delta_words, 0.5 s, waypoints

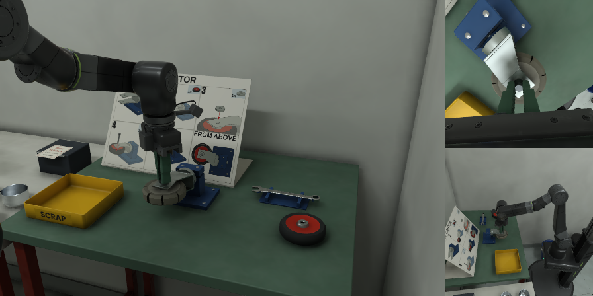R -134 414 837, 1 100 0, 55 0 -84, 12. Base. Camera 518, 0 38 92, 100 0 0

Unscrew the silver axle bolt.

R left 1 near 1 tipnear 1 ccw 16 close 12 B500500500
